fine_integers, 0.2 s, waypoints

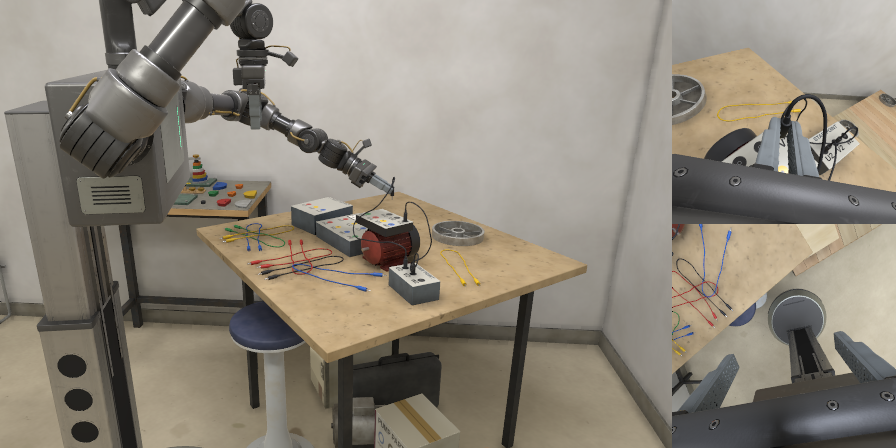R 311 54 524, 0 0 -100, 0 -100 0, 110. L 692 389 255, 80 -37 -47, -42 -91 0, 10. Base. Camera 366 -1183 709, 10 94 -34, 99 -10 0
31106,5450,52376,-31412,-17,-19,11000,69172,38876,25466,24643,-5386,14796,1046,0,0,0

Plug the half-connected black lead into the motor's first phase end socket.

31190,5445,52368,-31407,-15,-15,11000,70851,40301,23532,24654,-5385,14789,0,0,0,3
